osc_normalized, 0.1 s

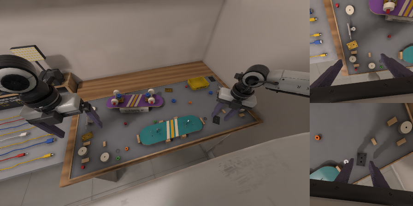R 341 -428 850, 0 0 -100, -64 -77 0, 50. L 400 200 947, 0 0 -100, 0 -100 0, 128. Base. Camera 142 -21 1348, 59 -17 -79, -28 -96 0

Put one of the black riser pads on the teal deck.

[0.003, -0.001, -0.051, 0.000, 0.000, 0.000, 0.21, 0.000, 0.000, 0.000, 0.000, 0.000, 0.000, -1.00, 0.000, 0.000, 0.000]
